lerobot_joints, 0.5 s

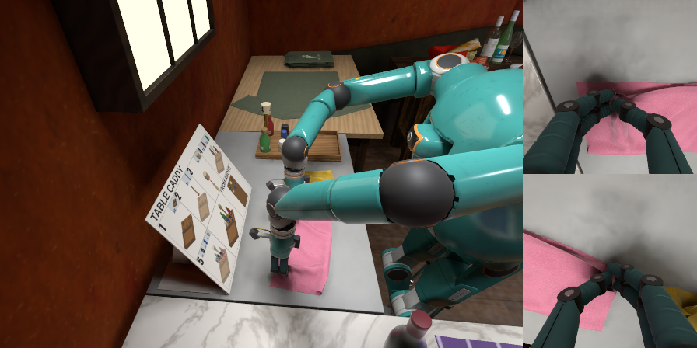R joints 89 25 -75 76 79 -83 142, 489 17 22, -1 0 -100, 31 -95 0, 0, tips 0 -3 146, 12 4 146, -12 4 148. L joints 108 57 -118 91 -73 52 -55, 511 234 23, 0 0 -100, -20 -98 0, 0, tips 0 10 144, 12 -3 146, -12 -2 146. Torso joints 462. Base. Camera 485 718 711, 11 -78 -61, -99 -11 -4
{"right_j1.pos": 88.6, "right_j2.pos": 24.7, "right_j3.pos": -75.2, "right_j4.pos": 76.5, "right_j5.pos": 79.1, "right_j6.pos": -83.1, "right_j7.pos": 141.8, "right_grip.pos": 0, "right_thumb_x.pos": 0.0, "right_thumb_y.pos": -2.8, "right_thumb_z.pos": 145.6, "right_index_x.pos": 11.5, "right_index_y.pos": 4.2, "right_index_z.pos": 146.5, "right_middle_x.pos": -11.5, "right_middle_y.pos": 4.1, "right_middle_z.pos": 147.6, "left_j1.pos": 108.0, "left_j2.pos": 56.5, "left_j3.pos": -118.2, "left_j4.pos": 90.6, "left_j5.pos": -73.2, "left_j6.pos": 51.9, "left_j7.pos": -55.0, "left_grip.pos": 0, "left_thumb_x.pos": 0.0, "left_thumb_y.pos": 9.5, "left_thumb_z.pos": 144.3, "left_index_x.pos": 11.5, "left_index_y.pos": -3.2, "left_index_z.pos": 145.7, "left_middle_x.pos": -11.5, "left_middle_y.pos": -2.3, "left_middle_z.pos": 145.6, "t1.pos": 461.7, "forward.pos": 0.0, "left.pos": 0.0, "turn_left.pos": 0.0}

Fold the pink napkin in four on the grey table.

{"right_j1.pos": 88.6, "right_j2.pos": 24.7, "right_j3.pos": -75.2, "right_j4.pos": 76.6, "right_j5.pos": 79.1, "right_j6.pos": -83.1, "right_j7.pos": 141.9, "right_grip.pos": 16, "right_thumb_x.pos": 0.0, "right_thumb_y.pos": -19.5, "right_thumb_z.pos": 145.4, "right_index_x.pos": 11.5, "right_index_y.pos": 18.1, "right_index_z.pos": 146.5, "right_middle_x.pos": -11.5, "right_middle_y.pos": 18.2, "right_middle_z.pos": 146.3, "left_j1.pos": 108.0, "left_j2.pos": 56.6, "left_j3.pos": -118.2, "left_j4.pos": 90.7, "left_j5.pos": -73.3, "left_j6.pos": 51.9, "left_j7.pos": -55.0, "left_grip.pos": 28, "left_thumb_x.pos": 0.0, "left_thumb_y.pos": 26.4, "left_thumb_z.pos": 145.5, "left_index_x.pos": 11.5, "left_index_y.pos": -25.0, "left_index_z.pos": 146.5, "left_middle_x.pos": -11.5, "left_middle_y.pos": -26.1, "left_middle_z.pos": 146.3, "t1.pos": 461.7, "forward.pos": 0.0, "left.pos": 0.0, "turn_left.pos": 0.0}
